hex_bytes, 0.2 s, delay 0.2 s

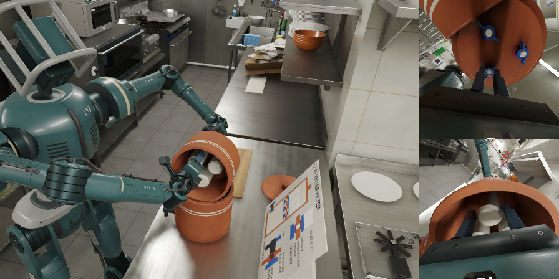R -19 636 923, 26 10 96, 55 -84 -6, 59. L 12 648 1044, -27 -11 -96, 75 -65 -14, 19. Base. Camera 919, 2 51 86, 100 -4 0

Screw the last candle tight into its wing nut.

7FF8017EB82280930275A800800800800800800FFA800800800
